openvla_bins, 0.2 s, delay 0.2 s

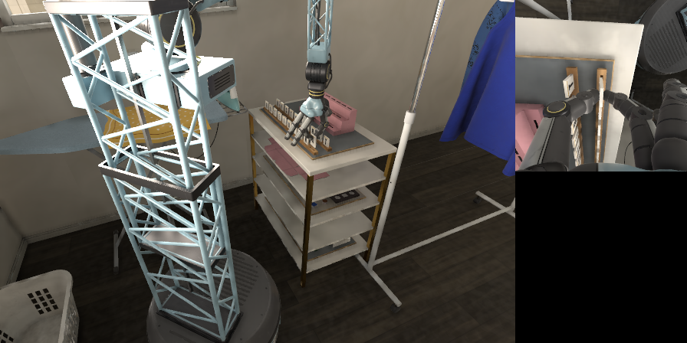R 243 -159 1294, 4 82 57, -93 24 -28, 1, tips 0 -13 175, 30 111 168, 0 11 178, -30 111 168. Base. Camera 709, -4 -82 -57

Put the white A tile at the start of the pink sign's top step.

132 94 136 131 128 124 0 128 128 128 128 124 130 128 128 128 128 124 130 128 128 128
